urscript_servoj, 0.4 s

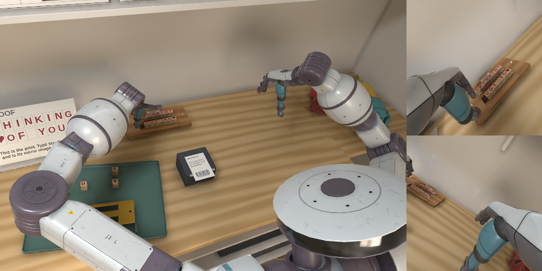R joints 107 55 -40 117 -116 101 -135, 720 -282 246, 0 0 -100, 100 0 0, 119, tips 21 -14 152, 30 130 154, 6 130 155. L joints 137 45 -103 91 75 -52 35, 907 192 95, 4 1 -100, -95 30 -4, 13, tips 21 -34 153, 23 -82 155, 9 -54 88. Torso joints 278. Base. Camera -13 418 1018, 60 -35 -72, -39 -91 12
servoj([1.8642, 0.9654, -0.7035, 2.0371, -2.0279, 1.7643, -2.3490]) # right
rq_move(0) # right
set_thumb([0.021, -0.014, 0.152]) # right
set_index([0.030, 0.130, 0.154]) # right
set_middle([0.006, 0.130, 0.155]) # right
servoj([2.3996, 0.7924, -1.7979, 1.5905, 1.3130, -0.9008, 0.6163]) # left
rq_move(226) # left
set_thumb([0.021, -0.034, 0.153]) # left
set_index([0.023, -0.082, 0.155]) # left
set_middle([0.009, -0.054, 0.088]) # left
set_torso([0.278])
set_base([0.000, 0.000, 0.0000])

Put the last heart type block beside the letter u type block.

servoj([1.8685, 0.9641, -0.7031, 2.0361, -2.0271, 1.7684, -2.3497]) # right
servoj([2.3363, 0.9043, -1.7015, 1.4978, 1.8130, -0.9010, -0.2927]) # left
rq_move(223) # left
set_thumb([0.021, -0.032, 0.154]) # left
set_index([0.023, -0.083, 0.155]) # left
set_middle([0.009, -0.054, 0.092]) # left
set_torso([0.276])
set_base([0.000, 0.000, -0.0002])
